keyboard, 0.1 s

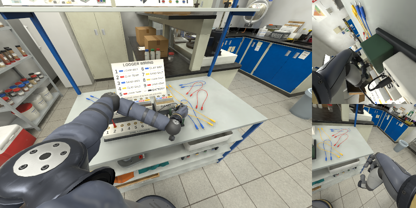R 489 270 146, -30 94 18, 51 0 86, 15, tips 17 26 106, 17 68 108, 6 44 74, -9 40 66, -22 39 60. L 131 471 487, -24 23 94, -97 -12 -22, 0, tips 17 -36 106, 19 -56 107, 6 -45 63, -10 -43 56, -22 -42 51. Base. Head 31 42. Camera 570, 0 67 74, 100 0 0

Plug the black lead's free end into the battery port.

-
